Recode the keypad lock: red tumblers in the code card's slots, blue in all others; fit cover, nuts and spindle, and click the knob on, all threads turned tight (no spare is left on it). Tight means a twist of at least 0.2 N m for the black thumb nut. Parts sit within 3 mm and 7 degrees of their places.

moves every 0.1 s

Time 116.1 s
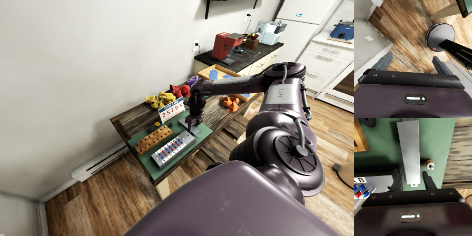C548 R525656369500600500575500567052e580551333 L380575262500600500599500489110e403498189 E458548

R500505500
R500508499500499499500
R500509499
R500506499500500500500
hold
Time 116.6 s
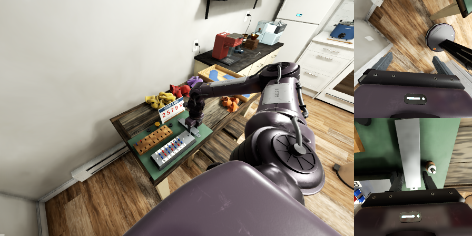C548 R525660369501600500574499567052e578551335 L380575262500600500599500489110e403498189 E458548

hold
R500498498500500500460
R500498498500500500460
R500499499500500500460
hold
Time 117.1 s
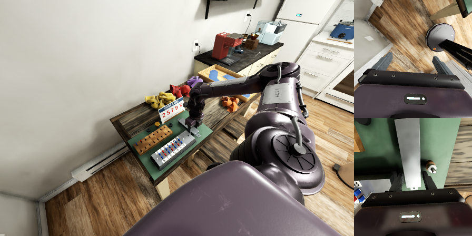C548 R525660369501600500574500567052e578551335 L380575262500600500599500489110e403498189 E458548

hold
R500499499500500500460
R500498499500500500490
R500492499500500500490
R500483498501500500490
